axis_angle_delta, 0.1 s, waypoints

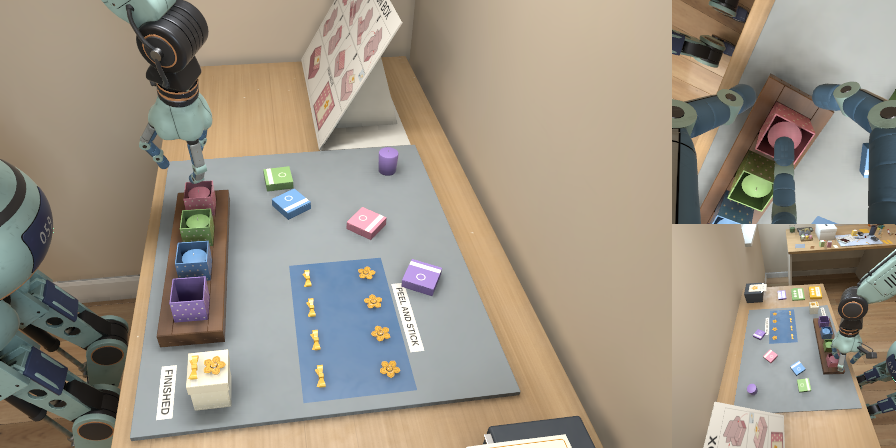R 340 -23 107, -9 23 -97, 99 -8 -12, 50, tips 0 -33 147, 29 17 147, -29 17 147. Base. Camera 429 -859 673, 15 74 -66, 98 -19 1

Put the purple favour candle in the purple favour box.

rotation: 0.22 0.91 0.34 0.1; gripper: 5.1; thumb: 0.0 -0.1 0.0; index: 0.1 0.0 0.0; middle: -0.1 0.0 0.1
base: 0.0 0.0 0.0
